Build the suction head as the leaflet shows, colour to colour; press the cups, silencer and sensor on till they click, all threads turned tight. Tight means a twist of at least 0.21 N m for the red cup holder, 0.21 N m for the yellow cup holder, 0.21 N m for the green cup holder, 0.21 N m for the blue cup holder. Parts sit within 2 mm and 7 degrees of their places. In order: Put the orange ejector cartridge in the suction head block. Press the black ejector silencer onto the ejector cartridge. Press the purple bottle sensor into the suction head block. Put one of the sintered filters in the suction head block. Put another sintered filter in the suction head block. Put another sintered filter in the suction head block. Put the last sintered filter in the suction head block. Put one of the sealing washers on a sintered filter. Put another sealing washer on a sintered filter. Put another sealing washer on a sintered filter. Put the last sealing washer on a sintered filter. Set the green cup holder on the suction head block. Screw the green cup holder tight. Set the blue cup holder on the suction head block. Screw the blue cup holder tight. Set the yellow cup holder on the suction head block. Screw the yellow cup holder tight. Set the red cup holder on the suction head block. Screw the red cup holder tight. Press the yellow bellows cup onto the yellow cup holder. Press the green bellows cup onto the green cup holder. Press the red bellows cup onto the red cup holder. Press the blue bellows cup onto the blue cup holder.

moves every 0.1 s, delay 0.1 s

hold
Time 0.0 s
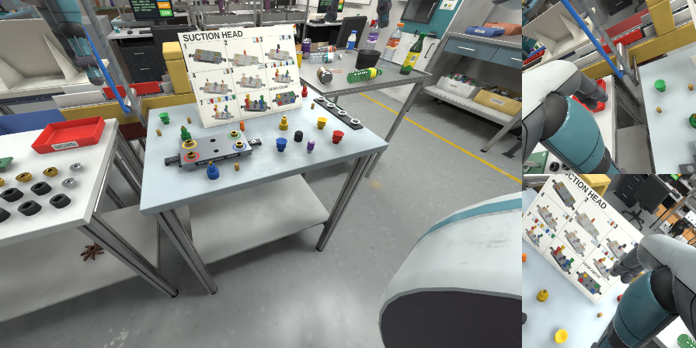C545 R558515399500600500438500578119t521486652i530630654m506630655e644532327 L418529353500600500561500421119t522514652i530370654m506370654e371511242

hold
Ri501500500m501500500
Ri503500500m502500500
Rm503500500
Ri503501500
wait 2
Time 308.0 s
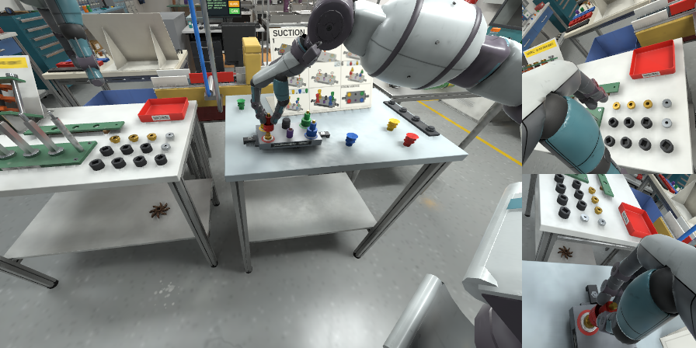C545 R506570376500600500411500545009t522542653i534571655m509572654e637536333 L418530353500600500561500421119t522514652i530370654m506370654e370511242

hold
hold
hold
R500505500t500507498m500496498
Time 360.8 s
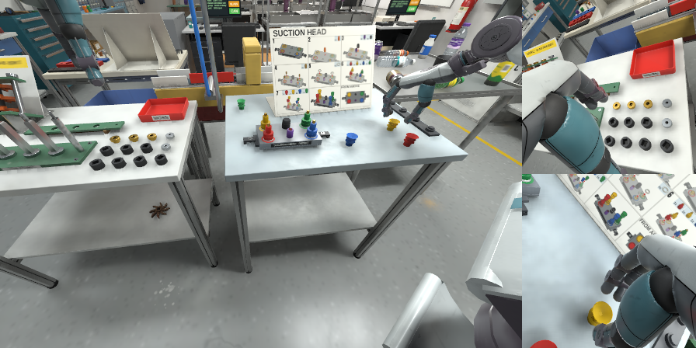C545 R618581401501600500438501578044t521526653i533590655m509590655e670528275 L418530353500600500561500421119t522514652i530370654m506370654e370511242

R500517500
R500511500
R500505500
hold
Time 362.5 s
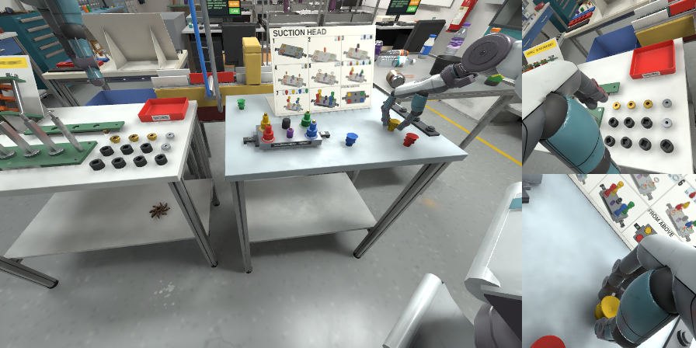C545 R618587401501600500438501578024t522534653i533578655m509578655e670529276 L418530353500600500561500421119t522514652i530370654m506370654e370511242

Rt502527492i498488496m499489495
R500495500
R500488500i498487496m499488496e500502500
R491482499m499488495e500502501
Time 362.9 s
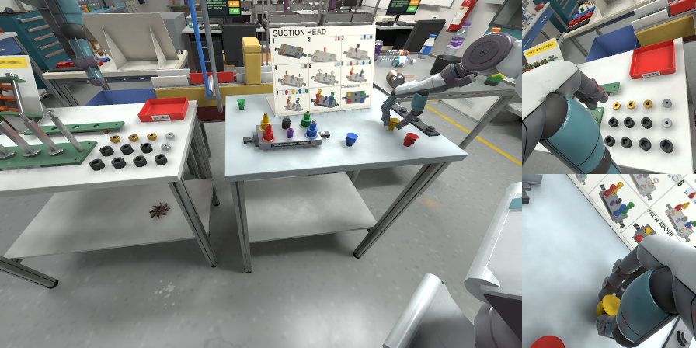C545 R618585401501600500438501578017t522539652i533576654m509576654e670529275 L418530353500600500561500421119t522514652i530370654m506370654e370511242

R475481498501499500500
R459481497
R450484496500499500500
R445485495
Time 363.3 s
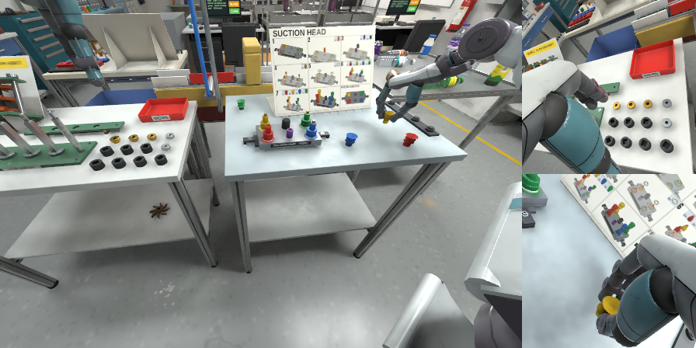C545 R604578400501600500437500578015t522540652i533575654m508575653e669527279 L418530353500600500561500421119t522514652i530370654m506370654e370511242

R445486495e494500520
R445486496
R445486496500499501500
R445486495
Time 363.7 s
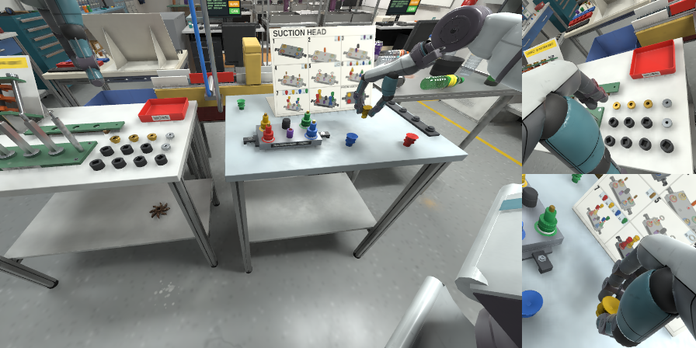C545 R582573398501600500437501577014t522540652i533575654m508575653e666527288 L418530353500600500561500421119t522514652i530370654m506370654e370511242

R444486495
R445486495e485506534
R445486495e484508535
R445485495e481510538
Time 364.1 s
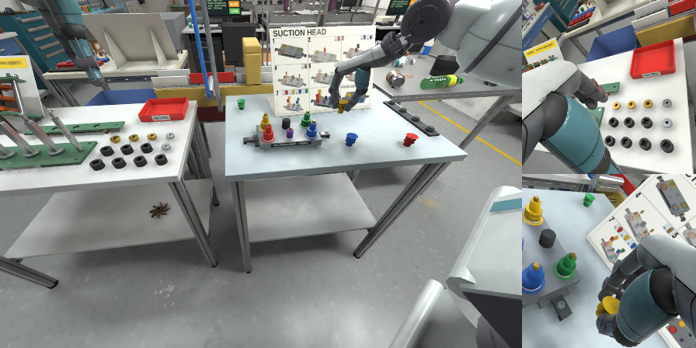C545 R560567396500600500436500577014t522540652i533575654m508575653e661528301 L418530353500600500561500421119t522514652i530370654m506370654e371511242

R445486496500499501500
R444486496
R444487495500499500500
R444486495
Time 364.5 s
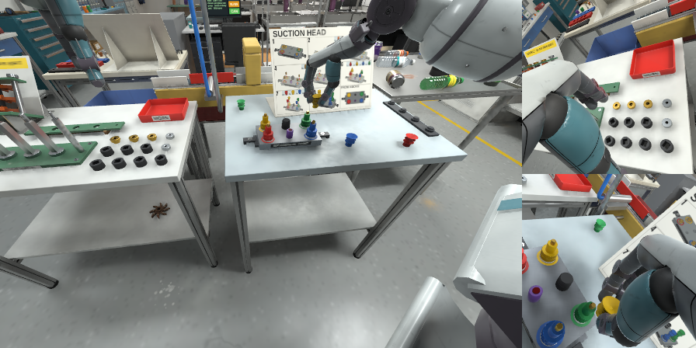C545 R538562394500600500436500577014t522540652i533575654m508575653e651532317 L418530353500600500561500421119t522514652i530370654m506370654e370511242

R445486495
R445487495t501520493m500491496
R444490494501499500500
R449499495
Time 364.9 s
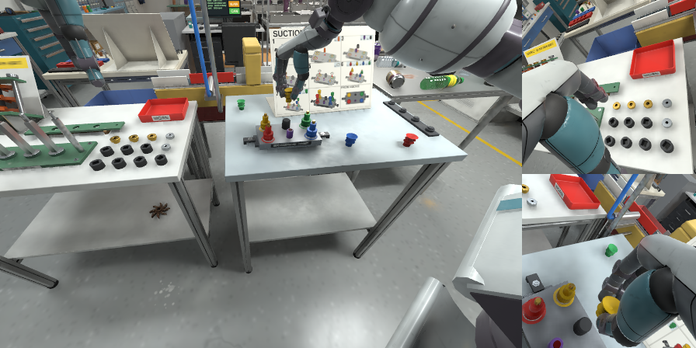C545 R516557392500600500435500576014t522540652i533575654m509575653e636536334 L418530353500600500561500421119t522514652i530370654m506370654e370511242

R460513496
R476520498
R489520499
R497514499
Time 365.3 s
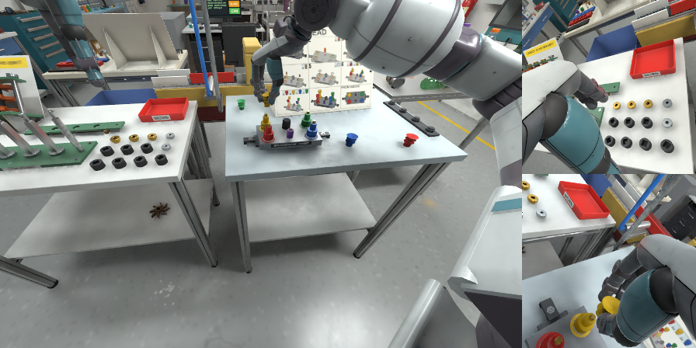C545 R505562391501600500435500576014t522540652i533575654m509575653e629539341 L418530353500600500561500421119t522514652i530370654m506370654e371511242

hold
R500501500
hold
hold
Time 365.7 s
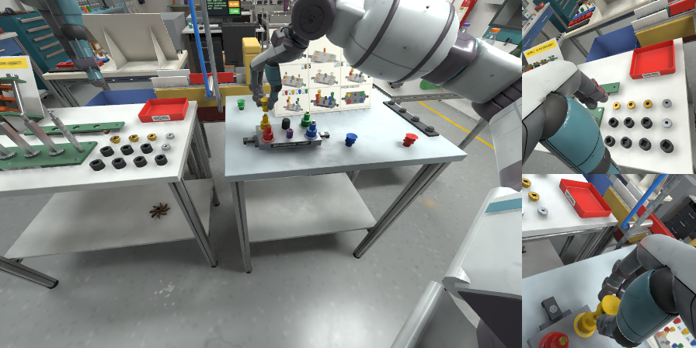C545 R504564391500600501435500576017t521539652i533575654m509576654e629539341 L418530353500600500561500421119t522514652i530370654m506370654e370511242

R500504501499500501500
R500507501
R500509501
R500508500
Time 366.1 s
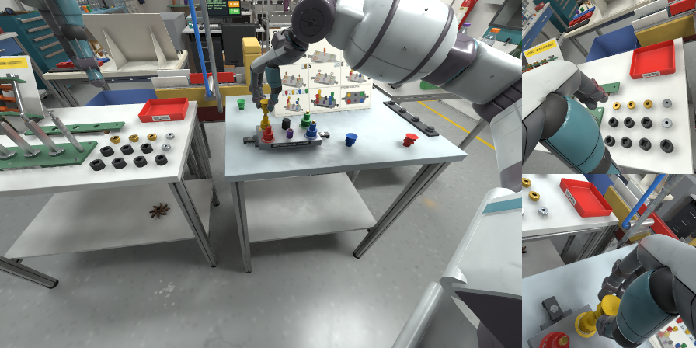C545 R504566392499600500435500576019t521537653i534576655m509576654e629539340 L418530353500600500561500421119t522514652i530370654m506370654e370511242

R500508500
R500507500
R500507500
R500506500
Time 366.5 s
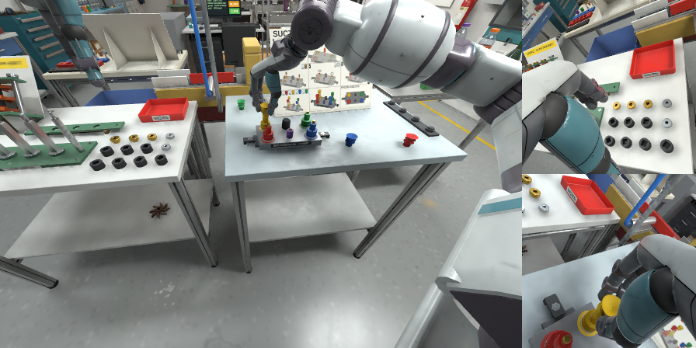C545 R504569392499600500435500576020t521536653i534576655m509577654e630540340 L418530353500600500561500421119t522514652i530370654m506370654e370511242

R500509500
R500511501
R500513501
R500514500t503525492
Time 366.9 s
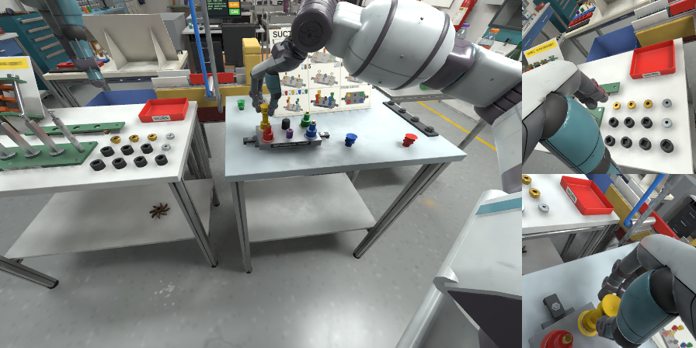C545 R504569392499600500435499576020t521536653i534576655m508577654e630540340 L418530353500600500561500421119t522514652i530370654m506370654e370512243

R500514500
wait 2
R500510500
R500505500
R500501500
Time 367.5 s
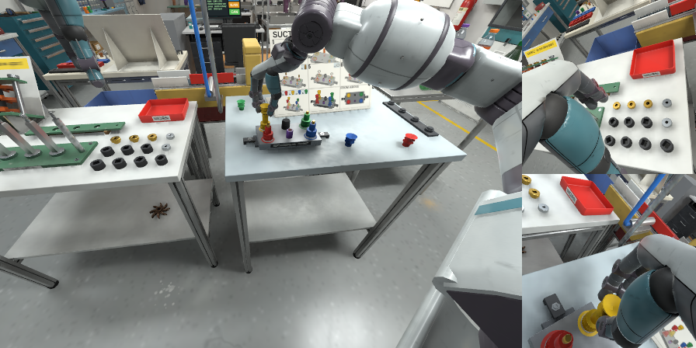C545 R504569392499600500435499576020t521537652i534577655m508577654e630540340 L418530353500600500561500421119t522514652i530370654m506370654e370512243

R500497500
R500497500
hold
hold
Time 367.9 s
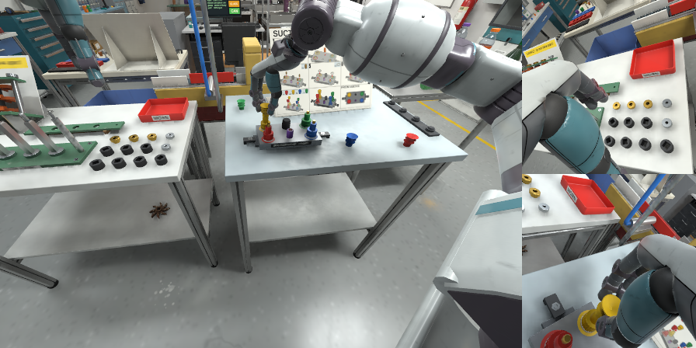C545 R504569392499600500435500576020t521536653i534577655m508577654e630540340 L418530353500600500561500421119t522514652i530370654m506370654e370511242

Rt501513497i499494498m500494498
Rt500499500i500499500m500499500
Ri500501500m500501500
hold
Rt500500499i500501500m500501500
Ri500501500
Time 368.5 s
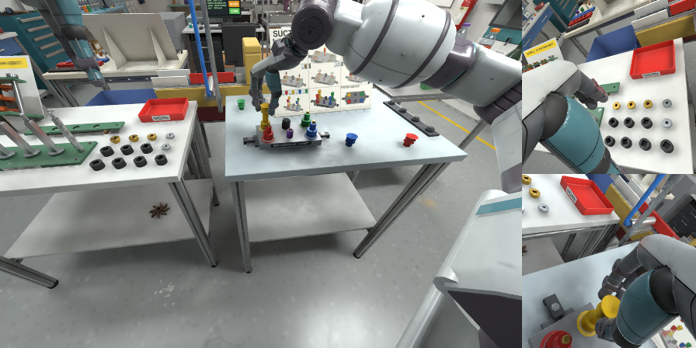C545 R504568392499600500435500576025t521534653i534579655m508579655e630540340 L418530353500600500561500421119t522514652i530370654m506370654e370511242

Rt500496500i499505500m500505500
Rt500491500i499511499m500510499
Rt500490500i500511499m500512499
Rt500494501i500507500m500507500
Rt500499500
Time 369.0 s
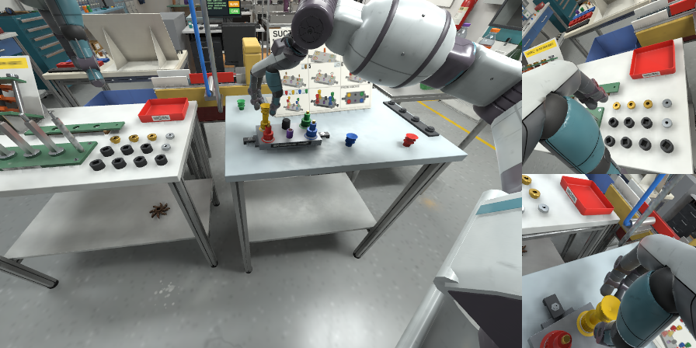C545 R504568392499600500435500576044t521525652i533590654m508590654e630540340 L418530353500600500561500421119t522514652i530370654m506370654e370511242

hold
R500495500t501501500
R500487500
R497478505
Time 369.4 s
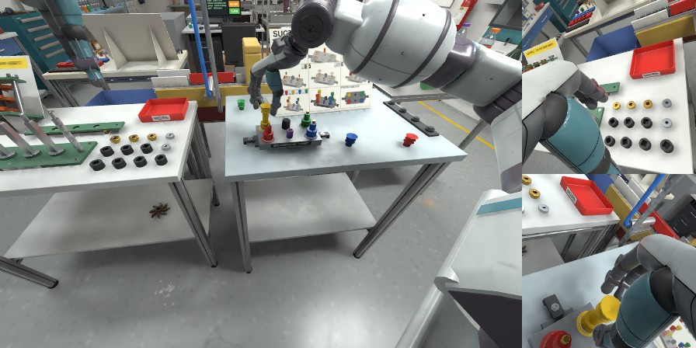C545 R505566392499600500435500576045t521525653i533591655m509591655e630540340 L418530353500600500561500421119t522514652i530370654m506370654e370511242

R493473513500499500500e484495512
R486478527500498500500
R480491541500498500500
R476506550500498499500
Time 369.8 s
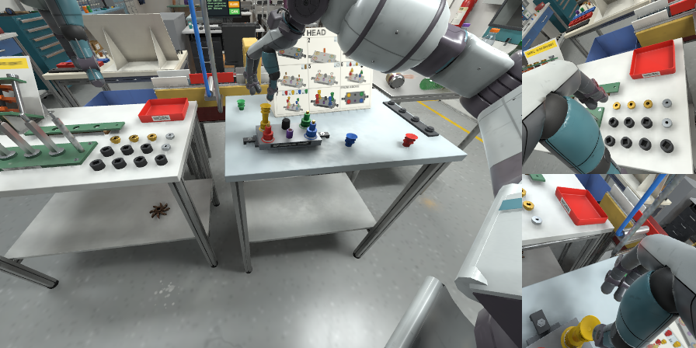C545 R500558401499600499433500575045t522525653i533591655m509591655e621539347 L418530353500600500561500421119t522514652i530370654m506370654e370511243

R475513554500498499500
R475514554501498500500e462507521
R475513553501498500500e463504519
R475514552502498500500
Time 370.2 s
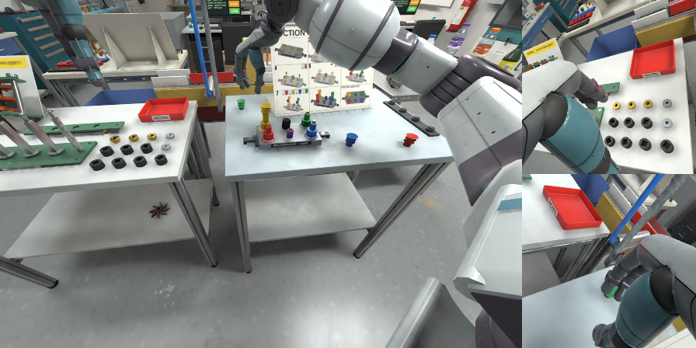C545 R490562422500600498431501572045t522525653i533591655m509591655e606542355 L418530353500600500561500421119t522514652i530370654m506370654e370511242

R475519551502498500500
R479526544502498500500
R485531533
R492530520
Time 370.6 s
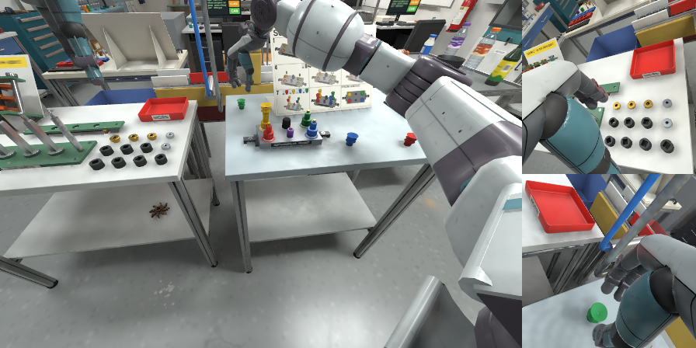C545 R482571440501600499429501570045t522525653i533591655m509591655e592545361 L418530353500600500561500421119t522514652i530370654m506370654e371511242

R497525509
R499516503
hold
hold
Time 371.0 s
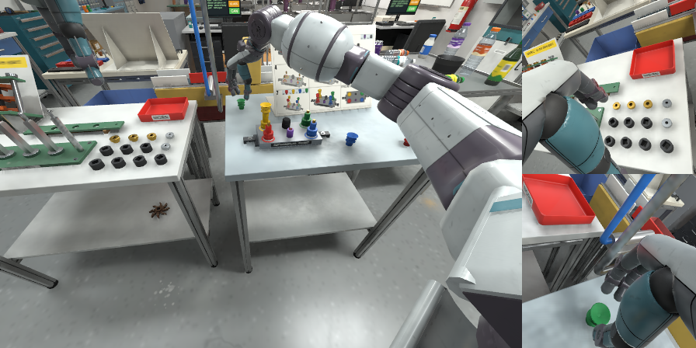C545 R480578442500600500429500571045t522525653i533591655m509591655e590548361 L418529353500600500561500421119t522514652i530370654m506370654e370511242

R500500500
R501501500500499500500
hold
R500500500
hold
